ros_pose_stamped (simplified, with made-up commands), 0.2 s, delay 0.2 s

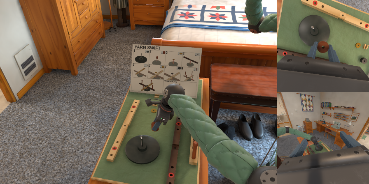R 594 -43 668, 37 93 -7, 90 -33 28, 110. L 723 459 147, 36 13 -92, 34 -94 0, 34. Camera 365 1142 964, 42 -66 -62, -86 -50 -6
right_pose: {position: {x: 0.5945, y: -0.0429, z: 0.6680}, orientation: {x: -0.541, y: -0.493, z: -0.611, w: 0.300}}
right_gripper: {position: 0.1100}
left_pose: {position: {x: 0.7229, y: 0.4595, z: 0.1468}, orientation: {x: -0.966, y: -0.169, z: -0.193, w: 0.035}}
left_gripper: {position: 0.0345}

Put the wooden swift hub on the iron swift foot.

right_pose: {position: {x: 0.5945, y: -0.0430, z: 0.6680}, orientation: {x: -0.541, y: -0.493, z: -0.612, w: 0.300}}
left_pose: {position: {x: 0.7353, y: 0.5106, z: 0.1535}, orientation: {x: -0.962, y: -0.188, z: -0.196, w: 0.040}}
left_gripper: {position: 0.0201}
